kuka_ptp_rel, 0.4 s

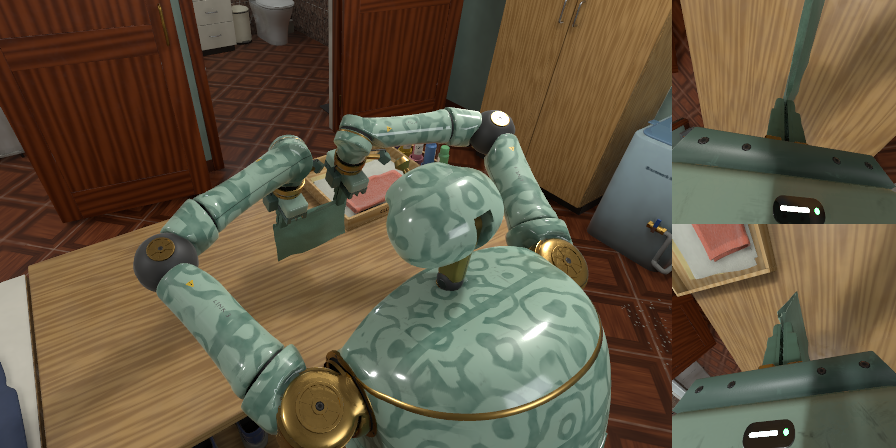R joints 134 26 -100 97 -114 101 -51, 581 -93 180, 30 -1 -95, -95 1 -30, 2. L joints 124 22 -87 96 126 -113 21, 578 64 182, 32 0 -95, -95 1 -32, 2. Torso joints 167. Base. Camera -111 364 795, 64 -42 -64, -54 -84 0

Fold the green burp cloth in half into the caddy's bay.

R: PTP_REL {A1 -0.05, A2 0.02, A3 -0.02, A4 -0.07, A5 0.01, A6 -0.04, A7 -0.07}
R: GRIP(0.0)
L: PTP_REL {A1 -0.04, A2 -0.08, A3 -0.01, A4 -0.14, A5 -0.03, A6 0.00, A7 -0.06}
L: GRIP(0.0)
SET_base({forward 6.8, left -51.3, turn_left -0.11})
